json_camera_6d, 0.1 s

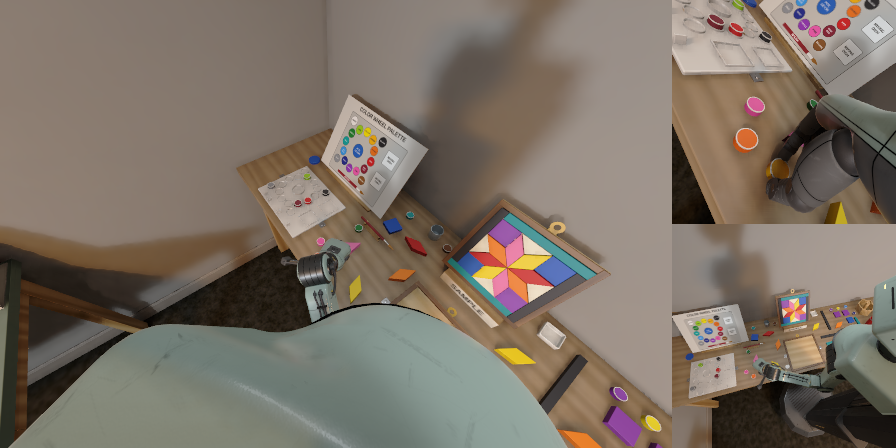R -15 138 812, 0 57 82, 41 -75 52, 13, tips 19 32 149, 21 77 150, 8 53 88, -13 49 78. Base. Camera 765, 0 -57 -82
{"arm": {"position": [-0.015, 0.138, 0.812], "rotation": [-0.911, -0.341, 0.233, 0.413, -0.750, 0.516], "gripper": 0.013, "thumb": [0.019, 0.032, 0.149], "index": [0.021, 0.077, 0.150], "middle": [0.008, 0.053, 0.088], "ring": [-0.013, 0.049, 0.078]}, "base": [0.000, 0.000, 0.000]}

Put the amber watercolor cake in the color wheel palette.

{"arm": {"position": [-0.015, 0.130, 0.802], "rotation": [-0.911, -0.341, 0.234, 0.413, -0.749, 0.518], "gripper": 0.000, "thumb": [0.020, 0.048, 0.145], "index": [0.023, 0.062, 0.146], "middle": [0.008, 0.052, 0.084], "ring": [-0.013, 0.049, 0.075]}, "base": [0.000, 0.000, 0.000]}
